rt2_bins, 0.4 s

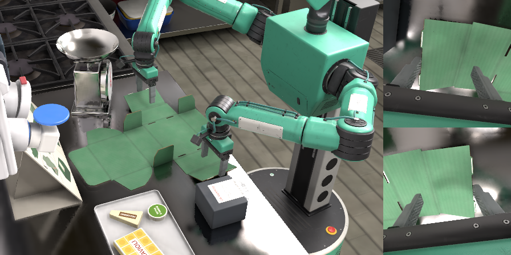R 588 -261 45, 0 6 -100, 1 -100 -6, 87. L 584 180 45, 0 -6 -100, 2 -100 6, 87. Base. Camera 1344 1169 1115, -45 -66 -60, -85 53 5

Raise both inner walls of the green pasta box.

0 128 144 149 128 128 128 59 128 112 148 128 128 128 59 128 128 128
